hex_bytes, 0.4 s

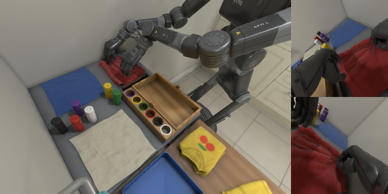R -158 583 735, -20 96 -18, -73 -27 -62, 0, tips 17 47 121, 19 60 126, 3 54 125, -13 51 122, -27 53 109. L -43 539 615, -5 100 5, 78 1 63, 46, tips 15 -17 124, 21 -77 125, 4 -77 126, -13 -78 122, -27 -80 109. Base. Camera 608, 6 78 62, 100 -8 0

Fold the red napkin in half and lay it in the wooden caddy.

7FF7E87EB6D27FC7FCFFF8008008008027F47FC8008008008008008008008008007EA8058FD8207AB7E77A68018108008007F38007FF7E58018007E68008017E5800800800800
